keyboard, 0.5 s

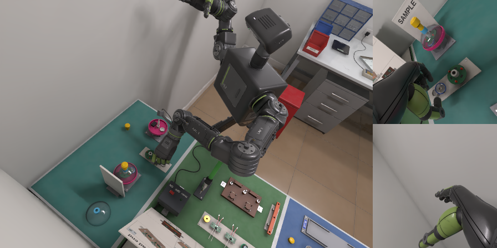R 79 288 729, -40 -5 -92, -82 -43 38, 96, tips 15 -12 123, 21 106 124, 4 106 125, -13 107 122, -28 104 102. L 46 827 418, 8 99 -8, 60 2 80, 23, tips 16 -20 107, 17 -73 107, 6 -44 75, -10 -40 66, -21 -39 60. Base. Camera 856, 15 79 60, 98 -19 0

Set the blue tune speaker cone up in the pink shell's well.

L> a4 f17 s4 k1 x1
